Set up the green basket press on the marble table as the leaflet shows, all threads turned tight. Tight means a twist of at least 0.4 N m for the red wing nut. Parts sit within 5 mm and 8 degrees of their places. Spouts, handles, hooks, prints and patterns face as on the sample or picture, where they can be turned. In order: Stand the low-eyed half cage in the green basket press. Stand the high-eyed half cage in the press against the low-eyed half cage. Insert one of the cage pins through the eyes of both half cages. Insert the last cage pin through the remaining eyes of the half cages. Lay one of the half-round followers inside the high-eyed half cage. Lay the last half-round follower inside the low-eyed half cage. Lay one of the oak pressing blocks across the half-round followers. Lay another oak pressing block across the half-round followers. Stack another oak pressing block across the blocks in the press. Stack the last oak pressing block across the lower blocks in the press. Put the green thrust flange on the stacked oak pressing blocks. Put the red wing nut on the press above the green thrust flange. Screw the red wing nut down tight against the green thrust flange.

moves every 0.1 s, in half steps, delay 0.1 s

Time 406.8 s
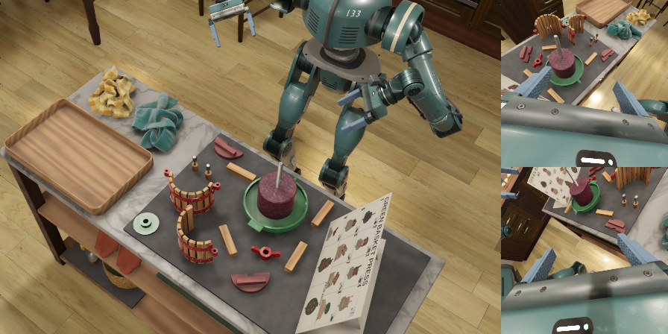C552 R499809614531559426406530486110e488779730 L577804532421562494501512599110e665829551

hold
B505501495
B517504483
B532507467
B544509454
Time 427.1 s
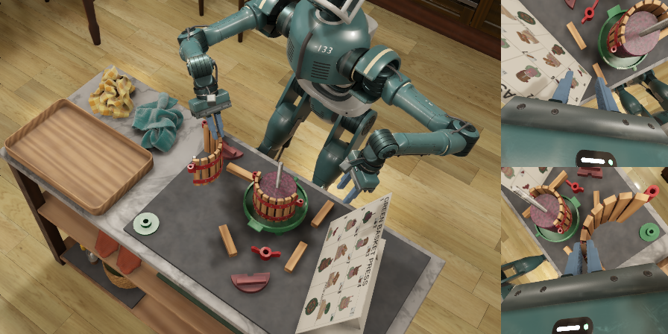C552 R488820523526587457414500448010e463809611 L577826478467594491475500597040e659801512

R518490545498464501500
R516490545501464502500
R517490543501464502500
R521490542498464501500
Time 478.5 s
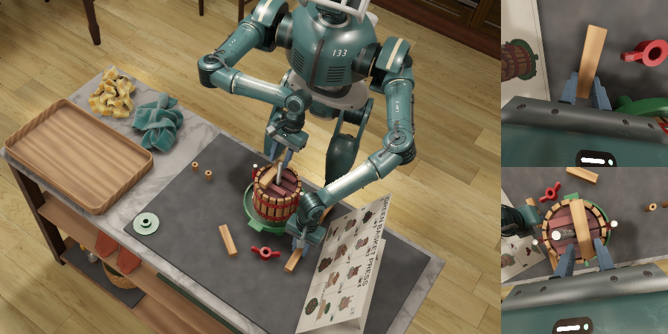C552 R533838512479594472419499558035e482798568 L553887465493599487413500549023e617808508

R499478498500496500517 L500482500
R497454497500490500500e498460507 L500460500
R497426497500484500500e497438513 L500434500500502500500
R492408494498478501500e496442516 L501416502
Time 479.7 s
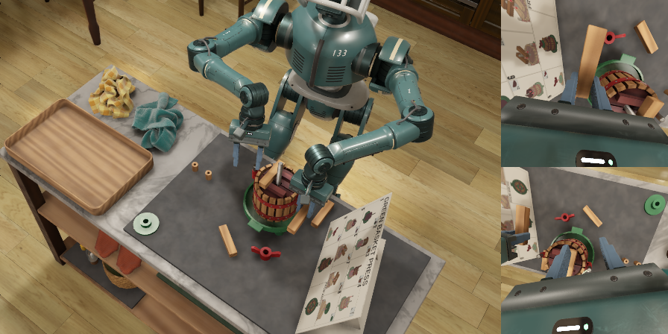C552 R506820493494593463401500514052e474789575 L552840474492599488416500555023e623785510

R441578457496472501500 L490486596502504501500
R454590465498472501500 L484500595501504502500
R471600475498472501500 L479508584500504500500
R484606486496474499500 L477512570
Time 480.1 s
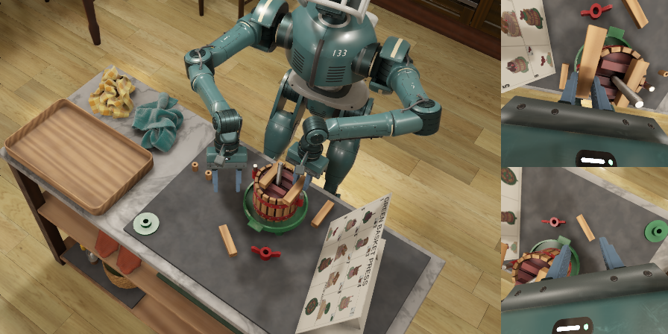C552 R494841483504592462401500490052e471803576 L548838497492599488418500558023e626779512

R492610494498476499500 L477512547502502499500
R497608497498476501500 L480510528
R499598498498478501500 L488508511
R499582498498482501500
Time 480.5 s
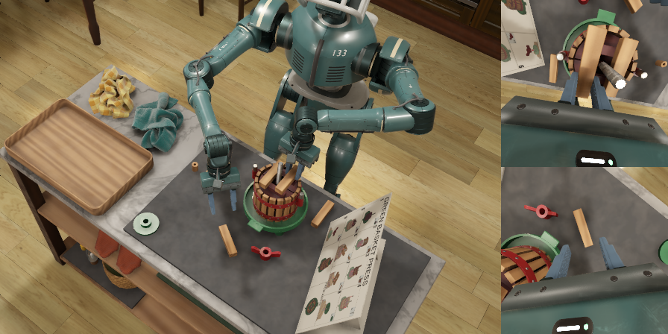C552 R493862483511592462404500473052e470812577 L544840504492599489419500558023e623779512

R499560498498486501500
R499540498498492501500
R500520500500496500500
hold
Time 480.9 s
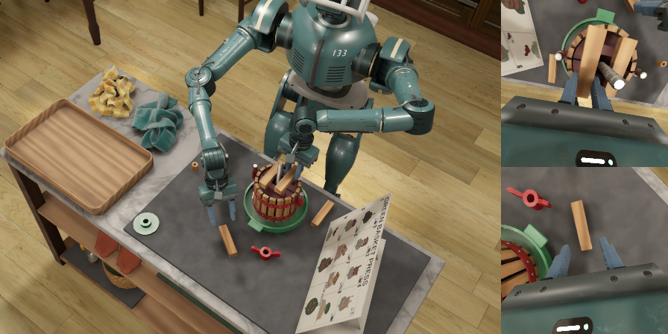C552 R493874482514591462406500465052e472820577 L544840504492599489419500558023e622779511

hold
L497508503
L493518506
L493518506
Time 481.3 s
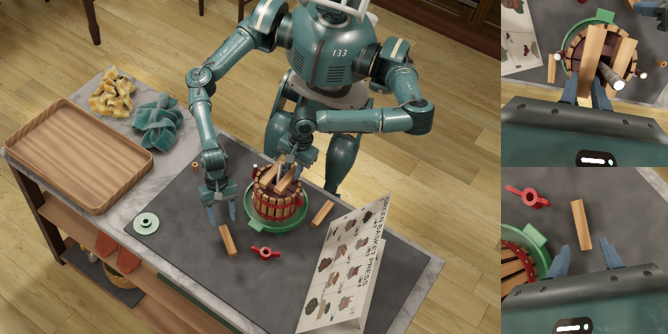C552 R493874482514592462406500465052e472820577 L543842504492599489419500558023e622780511

L497514503
L499512502
L500512500
hold
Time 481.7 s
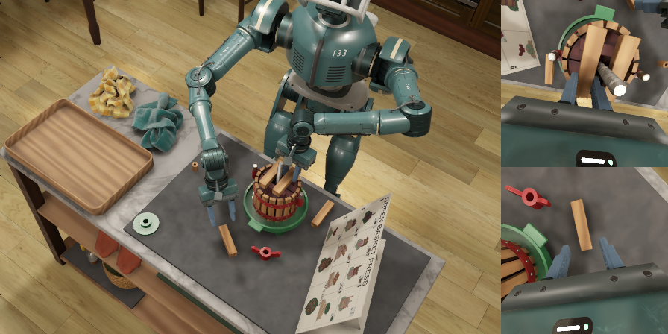C552 R493874482514592462406500465052e472820577 L543844505492599489419500558023e621781511

L500502500
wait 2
R501514496 L500500500500500500511
R504528493
R506536492 L500500500
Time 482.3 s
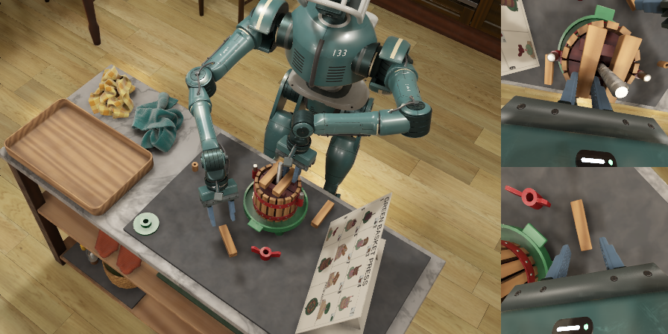C552 R493875482514592462406500465052e472820577 L543845505492599488419500558027e621782511

R504536491
R504534491
R504532491 L500498500
R502526493 L501486502e499486504
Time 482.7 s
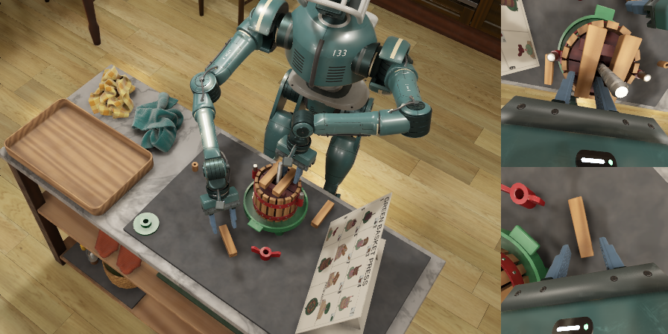C552 R494884480514592462406500465052e477825574 L543845505492599489419500558034e621782511

R503520495 L501470502
R501510496 L501468502
L501474502
R500500500 L502484499
